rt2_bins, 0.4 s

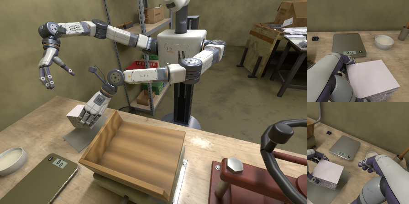R 663 -368 243, -2 34 -94, 100 6 0, 96, tips 15 -12 123, 21 106 124, 4 106 125, -13 107 122, -28 104 102. L 708 -230 108, 11 -63 -77, -98 -17 0, 72, tips 15 -5 124, 20 -92 126, 3 -92 125, -13 -92 122, -28 -88 109. Base. Camera 983 277 519, -69 -39 -61, -43 90 -8

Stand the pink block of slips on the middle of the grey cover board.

0 128 128 129 128 128 128 0 128 128 128 128 128 128 128 128 128 128 128 128 128 128 128 131 129 119 128 127 128 103 128 128 128 128 128 128 128 128 128 128 128 128 128 128 128 128 128 128
